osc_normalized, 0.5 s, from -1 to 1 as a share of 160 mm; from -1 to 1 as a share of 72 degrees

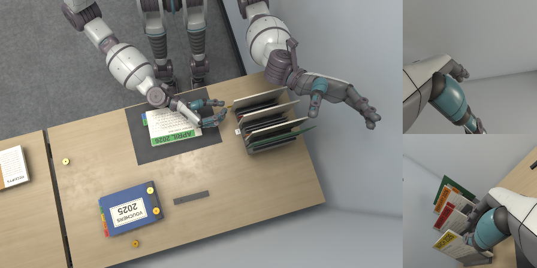R 408 135 116, -15 99 1, 99 15 1, 9, tips 22 44 153, 30 73 155, 6 73 155. L 574 371 524, 81 -17 56, -22 -97 2, 119, tips 21 14 152, 30 -130 154, 6 -130 154. Base. Camera 703 12 1189, -19 3 -98, 13 99 1

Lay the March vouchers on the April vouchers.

[-0.033, 0.193, -0.011, -0.006, 0.000, -0.007, 0.85, 0.000, 0.000, 0.000, 0.000, 0.000, 0.000, 0.000, 0.000, 0.000, 0.000, 0.000, 0.000, 0.000, 0.000, 0.000, -1.00, 0.000, 0.000, 0.000, 0.000, 0.000, 0.000, 0.000, 0.000, 0.000, 0.000, 0.000, 0.000]
